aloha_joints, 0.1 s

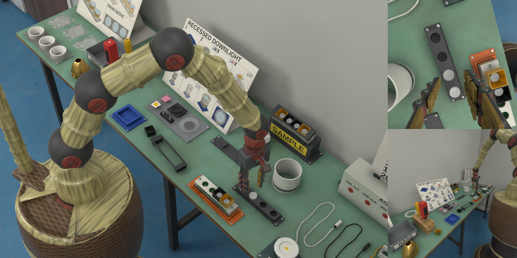R joints 43 27 24 98 -9 30 -97, 425 -395 891, -4 -7 -100, -88 48 1, 46. Torso joints 267. Base. Camera -492 -838 2287, 54 40 -74, 59 -81 -1
[0.748, 0.474, 0.425, 1.707, -0.156, 0.523, -1.684, 0.35, 0.267, 0.000, 0.000, 0.000]

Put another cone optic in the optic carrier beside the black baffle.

[0.783, 0.551, 0.427, 1.656, -0.007, 0.503, -1.824, 0.35, 0.267, 0.000, 0.000, 0.000]
